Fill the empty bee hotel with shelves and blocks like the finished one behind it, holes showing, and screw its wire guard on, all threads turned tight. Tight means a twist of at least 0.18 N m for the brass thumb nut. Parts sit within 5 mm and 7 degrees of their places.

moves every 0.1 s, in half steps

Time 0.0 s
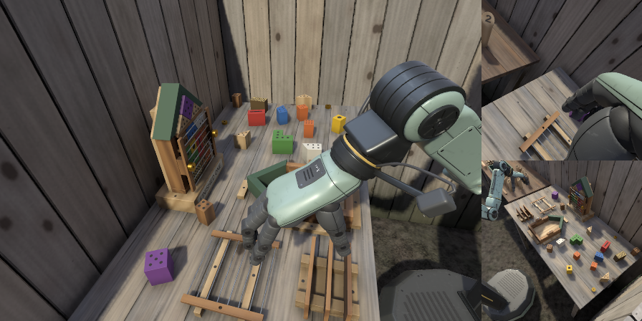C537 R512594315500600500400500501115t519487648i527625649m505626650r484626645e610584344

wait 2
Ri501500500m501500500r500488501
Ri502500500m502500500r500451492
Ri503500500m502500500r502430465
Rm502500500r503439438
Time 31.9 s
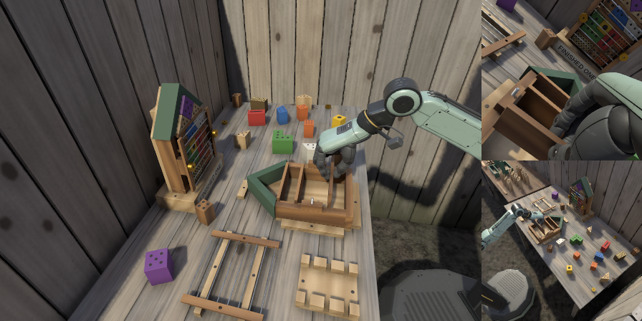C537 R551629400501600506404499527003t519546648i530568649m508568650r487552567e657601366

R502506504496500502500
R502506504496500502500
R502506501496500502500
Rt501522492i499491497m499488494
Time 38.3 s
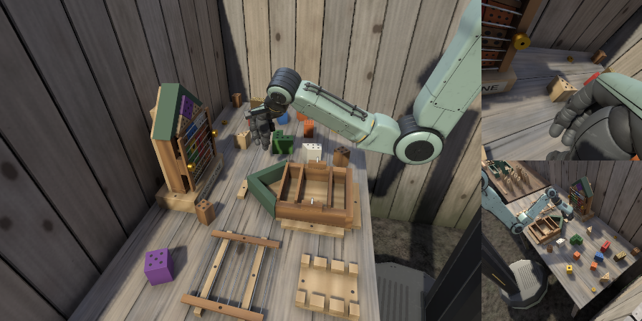C537 R505624439500600500467500595017t519538649i531574650m508575650r487548579e595599390

R488502466500488500500t500495500i500505500m500505500
R479504442500480500500t500492500i500509500m500508500
R469506422500472500500t500490500i500511500m500510500
R456508405500464500500t501489500i500511500m500511500
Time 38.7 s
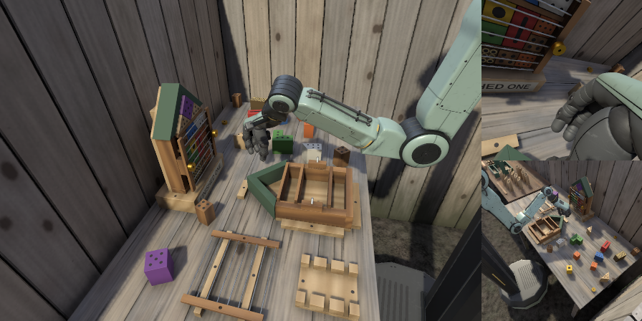C537 R499625425501600500451500587036t519529649i531584650m508584650r487548579e596599388

R446508395499460502500t501488500i500511500m500511500
R441508391499458502500t500488500i500511500m500511500
R440508393497456500500t500489500i500511500m500511500
R435510397497456500500
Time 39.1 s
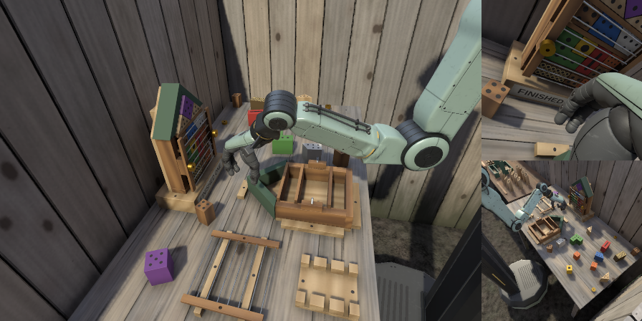C537 R487627401501600500425500567064t519515649i531598650m508598650r487548579e594599385

R429510397499456502500
R424508401499456502500
R422508404497456500500t500499500
R418508406497456500500
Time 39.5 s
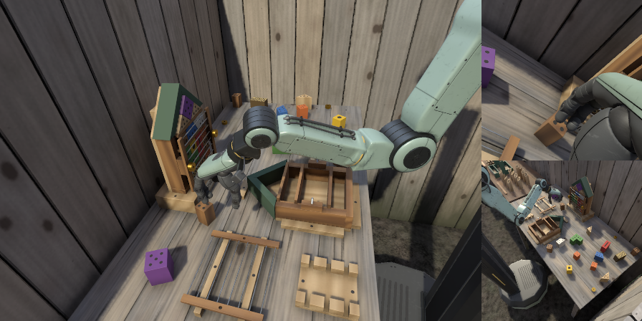C537 R470629379501600501408501539068t519513649i531600650m508600650r487548579e583596381

R414510411499458502500
R411510416498458503500
R408510419498458503500
R413510430498460503500
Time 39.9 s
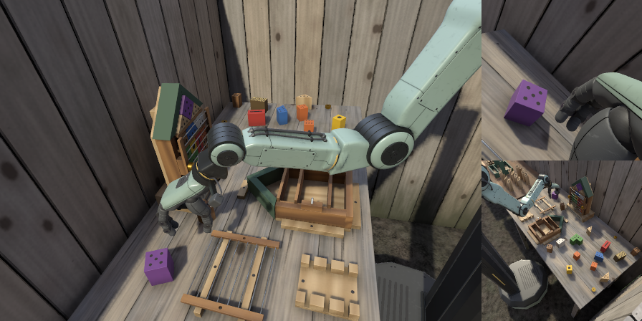C537 R454631362501600501401501511069t519512649i531600650m508600650r487548579e567588376

R418510439498464503500
R425510447499470502500
R433510455499474502500
R446512465498478503500
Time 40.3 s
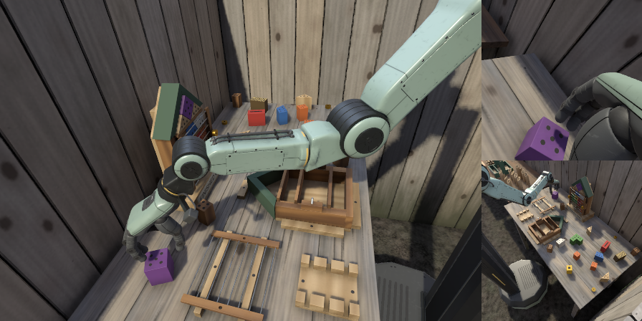C537 R436634348501600501401501485069t519512649i531600650m508600650r487548579e551577373

R466514482498486503500
R482512494499494502500
R493506500
hold
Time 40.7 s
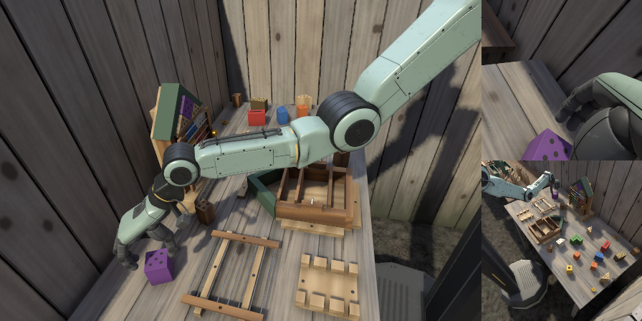C537 R433636346501600500402501480069t519512649i531600650m508600650r487548579e545571372

hold
hold
R500504510499502502500
R500506517
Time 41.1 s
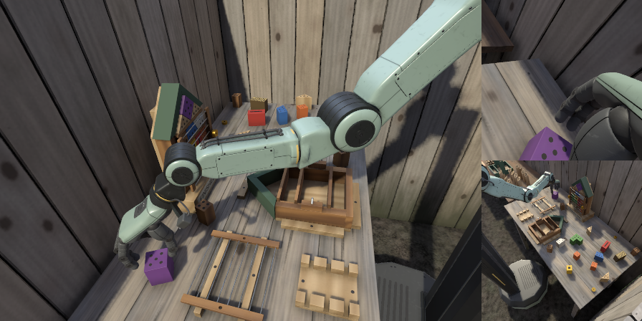C537 R433637348500600500402500481069t519512649i531600650m508600650r487548579e546572372

R500508513
R499510504
R500516500
R500522500
